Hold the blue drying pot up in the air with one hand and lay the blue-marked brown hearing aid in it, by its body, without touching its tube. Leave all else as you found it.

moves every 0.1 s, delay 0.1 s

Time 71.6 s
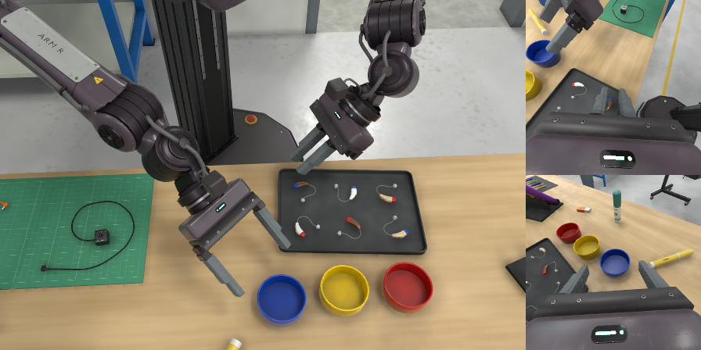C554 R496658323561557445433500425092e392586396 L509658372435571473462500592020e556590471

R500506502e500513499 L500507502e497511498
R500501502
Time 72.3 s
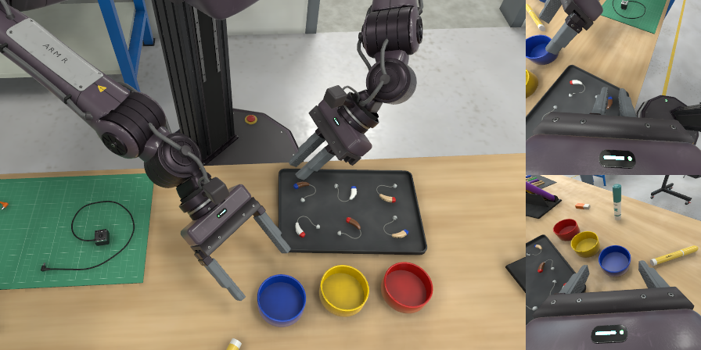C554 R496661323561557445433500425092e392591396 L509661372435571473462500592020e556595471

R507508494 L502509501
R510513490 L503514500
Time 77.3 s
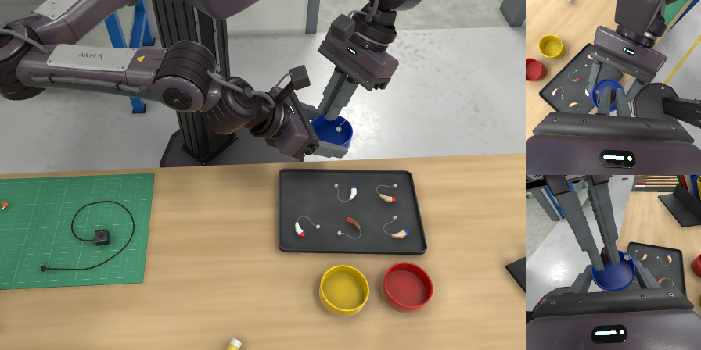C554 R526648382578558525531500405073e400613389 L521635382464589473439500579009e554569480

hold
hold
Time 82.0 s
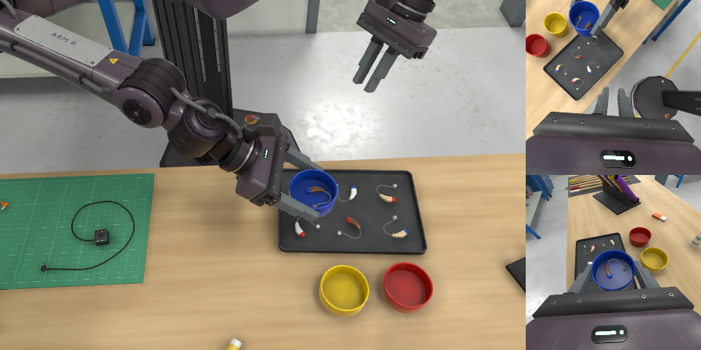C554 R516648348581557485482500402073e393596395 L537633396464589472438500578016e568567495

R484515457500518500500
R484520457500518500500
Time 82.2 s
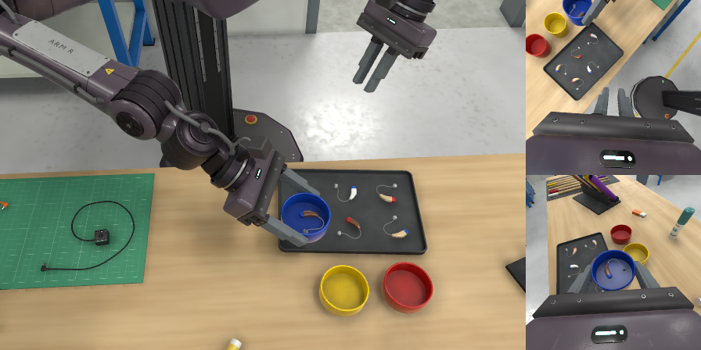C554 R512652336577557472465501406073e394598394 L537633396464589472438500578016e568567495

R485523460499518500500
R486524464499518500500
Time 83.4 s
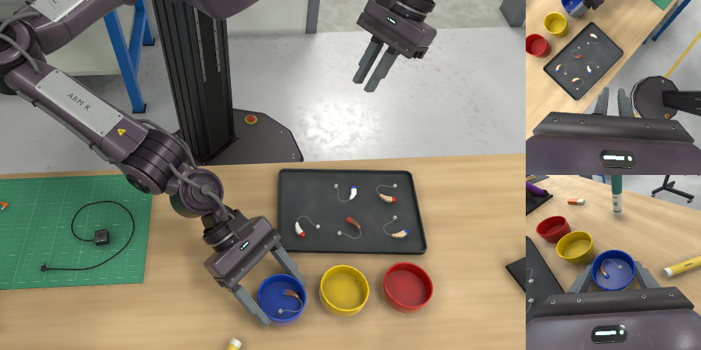C554 R504670315561557445433500426073e397612391 L537633396464589472438500578016e568567495

R500499501500500500519
hold
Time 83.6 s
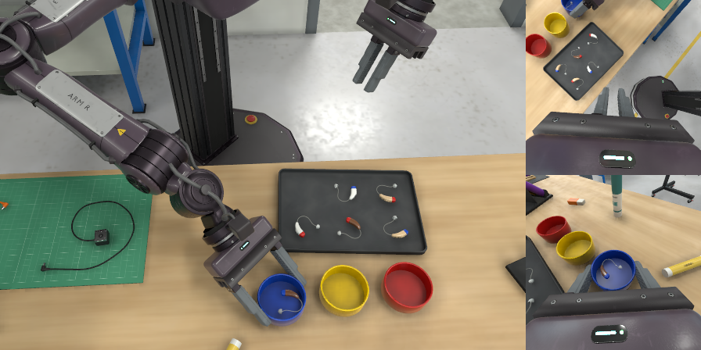C554 R504670315561557445433500426073e398612391 L537633396464589472438500578016e568567495

hold
hold
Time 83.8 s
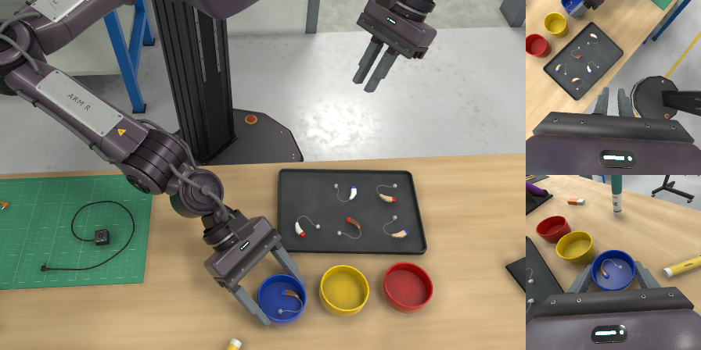C554 R504671315561557445433500426088e398612391 L537633396464589472438500578016e568567495

hold
hold
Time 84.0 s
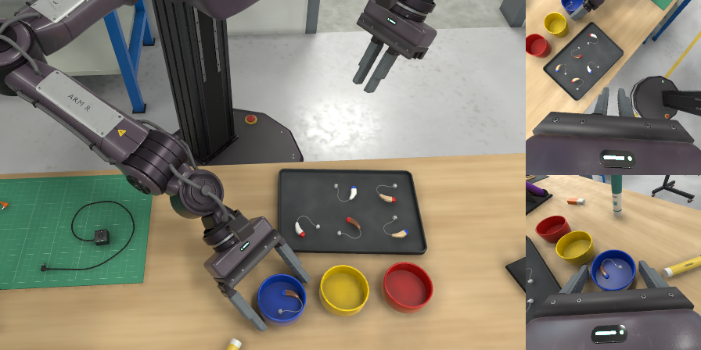C554 R504671315561557445433501426092e398612391 L537633396464589472438500578016e568567495

R499498502
R497494504
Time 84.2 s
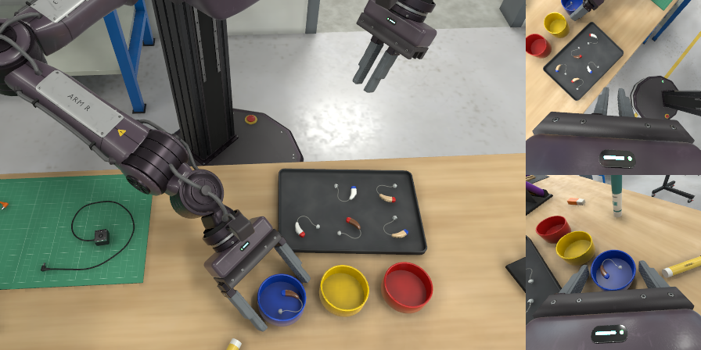C554 R504670315561557445433501426092e397612391 L537633396464589472438500578016e568567495

R493488508
R487478513
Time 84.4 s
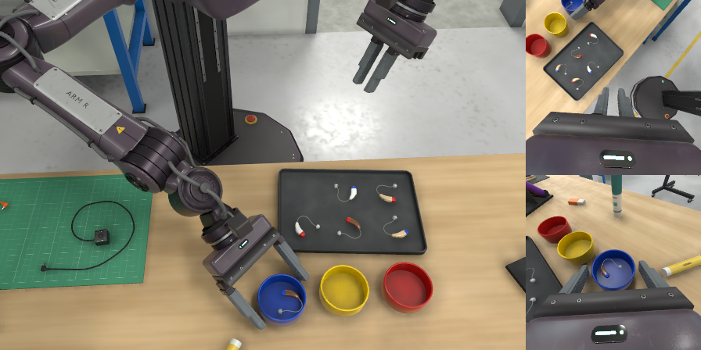C554 R503668316561557445433501426092e396608391 L537633396464589472438500578016e568567495

R482471517
R480468519
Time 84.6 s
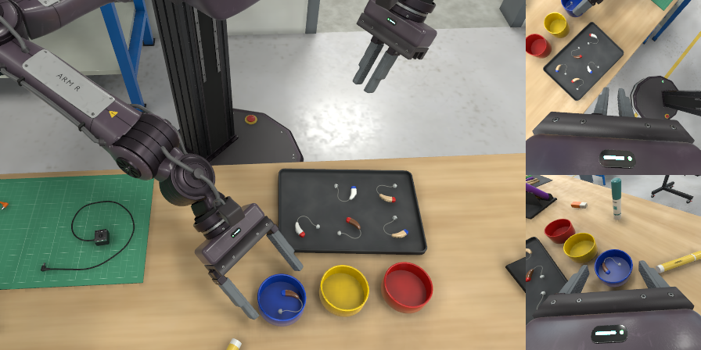C554 R500664319561557445433501426092e395603392 L537633396464589472438500578016e568567495

R481470519
R486477514
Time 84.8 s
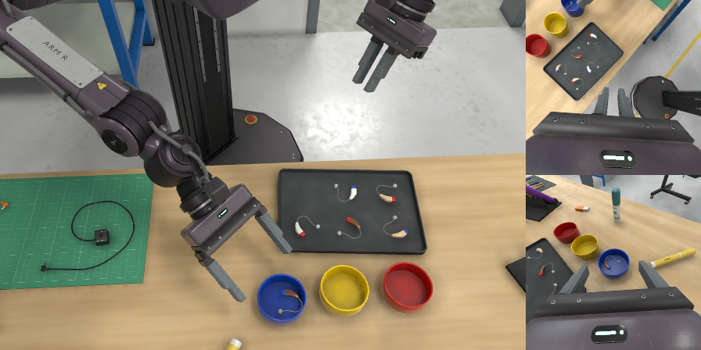C554 R495657323561557445433500426092e393590396 L537633396464589472438500578016e568567495

R491485509
R495493504
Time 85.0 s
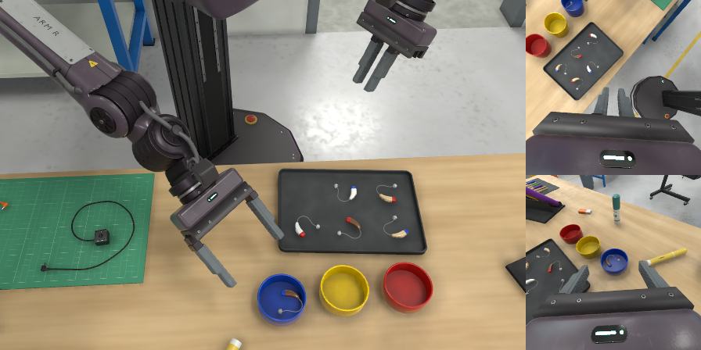C554 R492653325561557445433501426092e391582400 L537633396464589472438500578016e568567495

hold
hold
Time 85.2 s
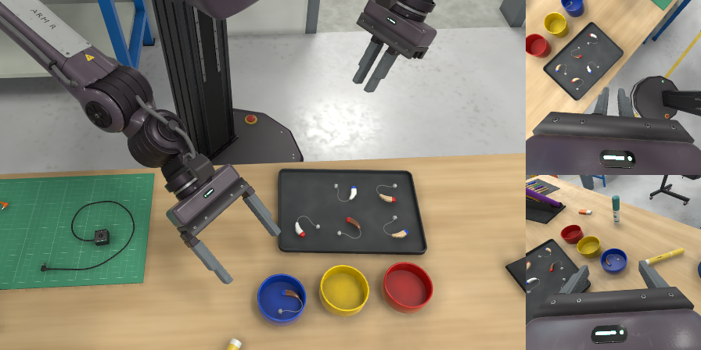C554 R492652326561557445433501426092e391580402 L537633396464589472438500578016e568567495

R500499502
hold
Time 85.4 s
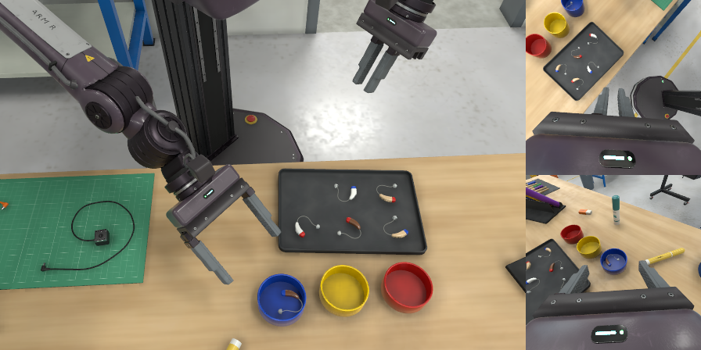C554 R492652326561557445433501426092e391580402 L537633396464589472438500578016e568567495

hold
R500498501
R501498501
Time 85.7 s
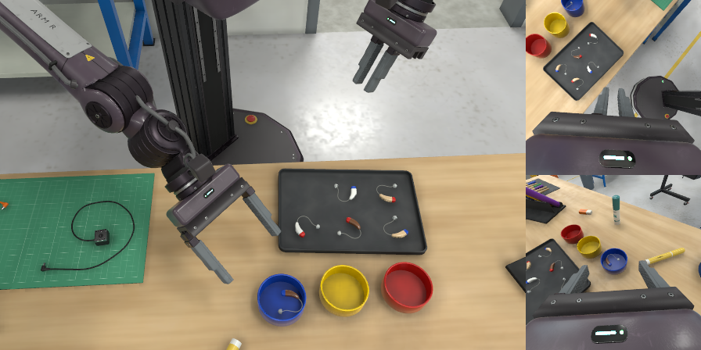C554 R492652326561557445433501426092e391580402 L537633396464589472438500578016e568567495

hold
hold
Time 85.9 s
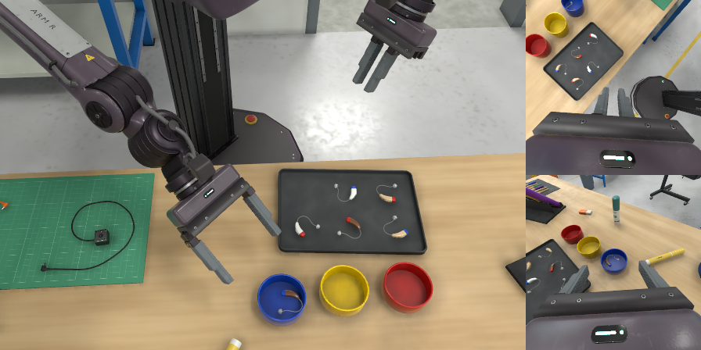C554 R492652326561557445433501426092e391580402 L537633396464589472438500578016e568567495

hold
hold
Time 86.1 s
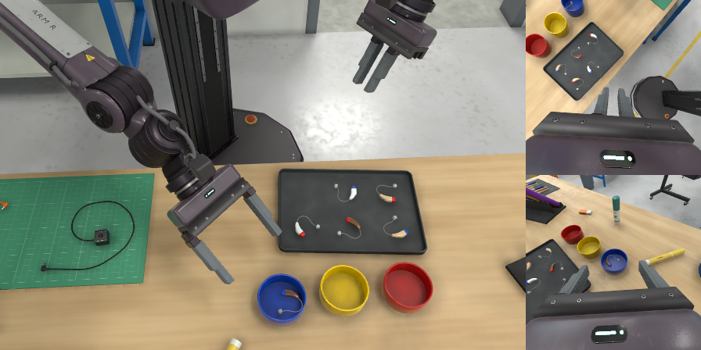C554 R492652326561557445433501426092e391580402 L537633396464589472438500578016e568567495

hold
hold
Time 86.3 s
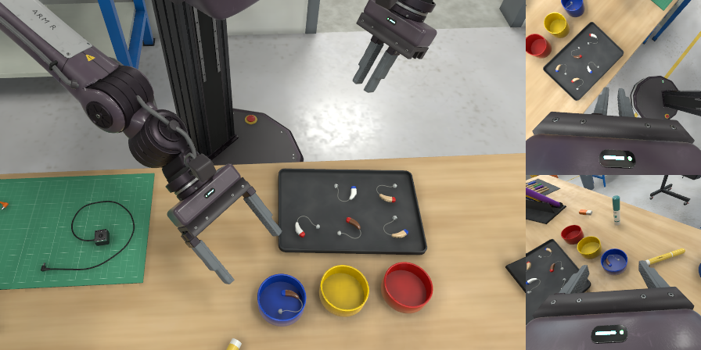C554 R492652326561557445433501426092e391580402 L537633396464589472438500578016e568567495

hold
hold
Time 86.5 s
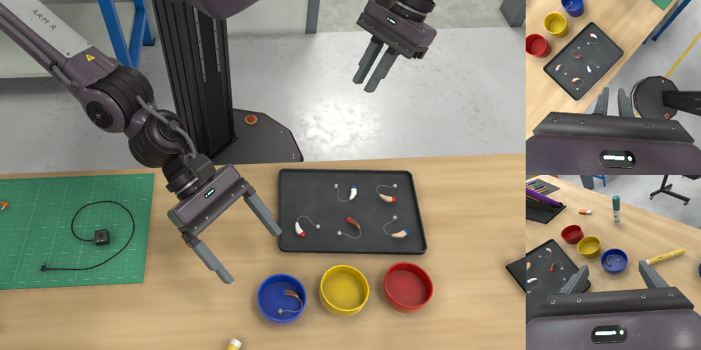C554 R492652326561557445433501426092e391580402 L537633396464589472438500578016e568567495

hold
hold
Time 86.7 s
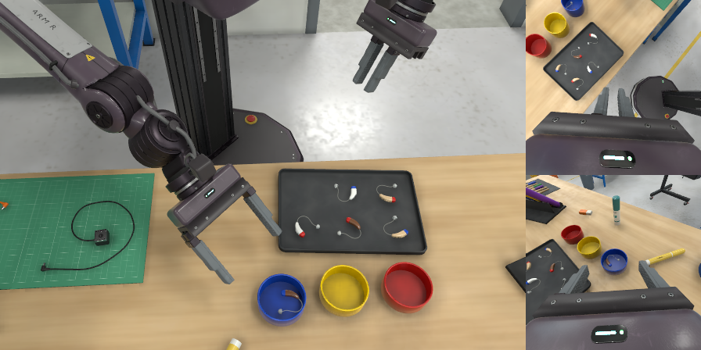C554 R492652326561557445433501426092e391580402 L537633396464589472438500578016e568567495

done
